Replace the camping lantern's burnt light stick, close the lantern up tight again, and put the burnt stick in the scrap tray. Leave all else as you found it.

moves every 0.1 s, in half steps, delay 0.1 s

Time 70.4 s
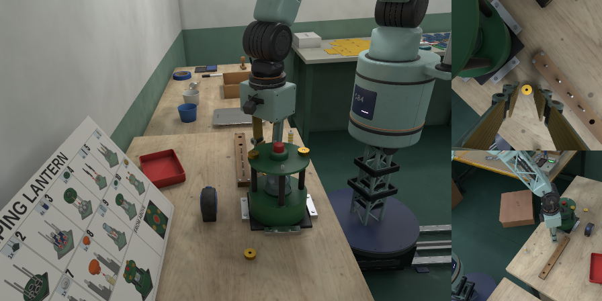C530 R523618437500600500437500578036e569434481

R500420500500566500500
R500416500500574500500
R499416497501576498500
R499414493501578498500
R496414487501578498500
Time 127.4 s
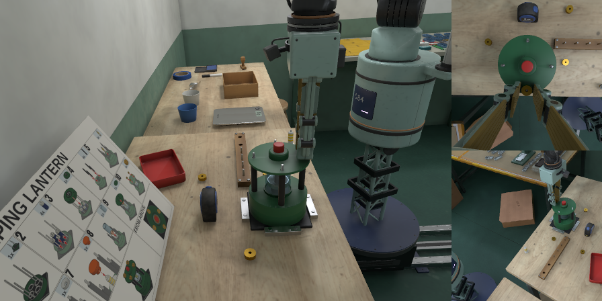C530 R539585400500600500519500598031e592424473

R500500500500586500500
R500500500500586500500
R500500500500586500500
R500500500500586500500
R500500500500588500500
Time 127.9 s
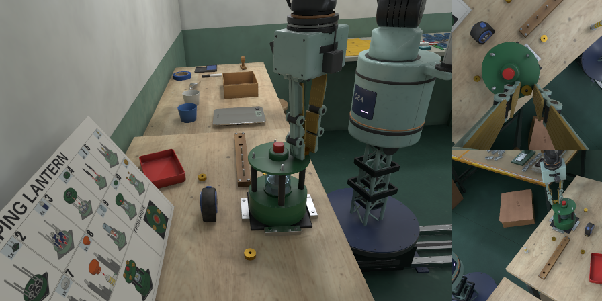C530 R539585400500600500586500550031e592424474

R500500500499588502500
R500500500499586502500
R500500500500568500500
R500500500500534500500
hold
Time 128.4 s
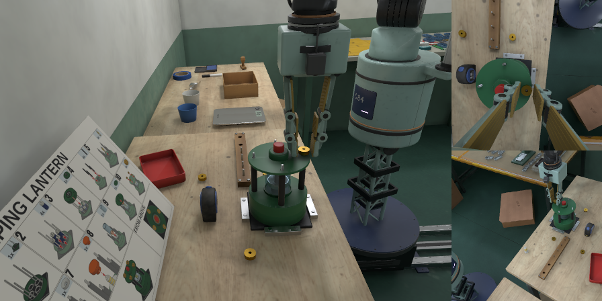C530 R539585400500600500600500490032e592424474

R500500500500500500500
R500500500
hold
R500500500500506500500
R500500500500516500500
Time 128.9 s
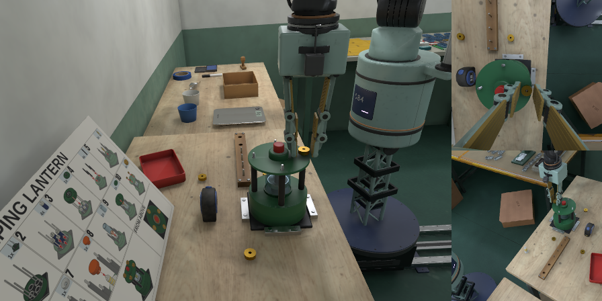C530 R539585400500600500599500489032e592424474

R500500500500520500490
hold
hold
hold
hold
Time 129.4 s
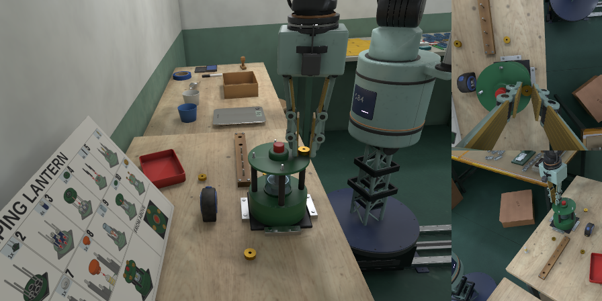C530 R539585400500600500598500480024e592424474

hold
R500500500500482500497
R500500500500448500500
R500500500500422500500
R500500500500414500500
R500500500500414500500
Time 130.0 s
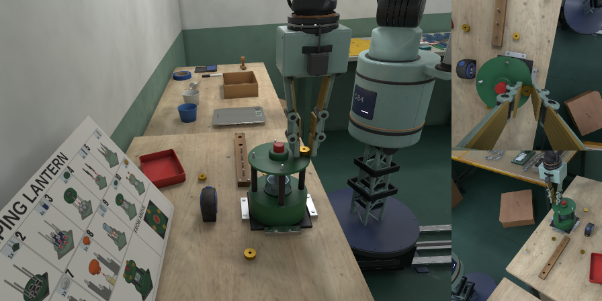C530 R539585400500600500598500519024e592424474

R500500500500414500500
R500500500500414500500
R500500500500414500500
R500500500500414500500
R500500500500414500500
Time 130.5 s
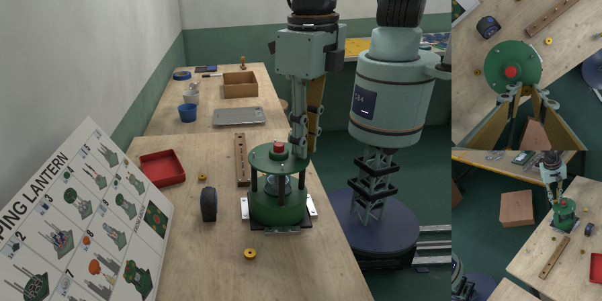C530 R539585400500600500557500582024e592424474

R500500500500414500500
R500500500500414500500
R500500500500414500500
R500500500500414500500
R500500500500414500500
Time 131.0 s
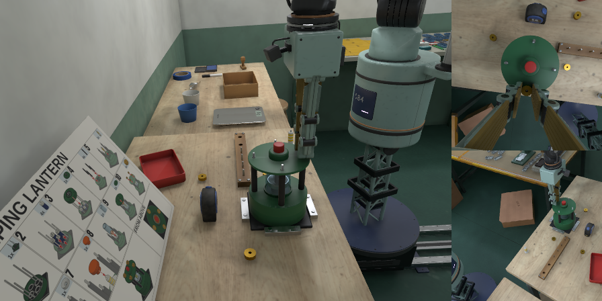C530 R539585400500600500492500600024e592424474

R500500500500414500500
R500500500500414500500
R500500500500414500500
R500500500500414500500
R500500500500414500500
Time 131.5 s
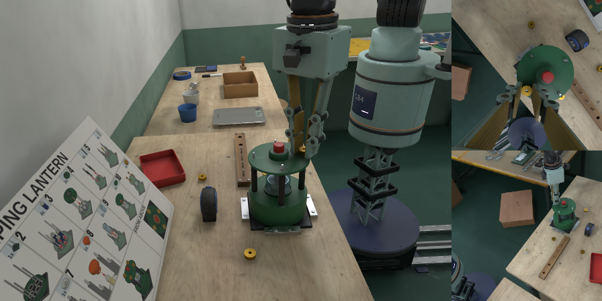C530 R539584400500600500419500559024e592424474

R500500500500414500500
R500500500499414502500
R500500500499414502500
R500500500500414500500
R500500500500414500500
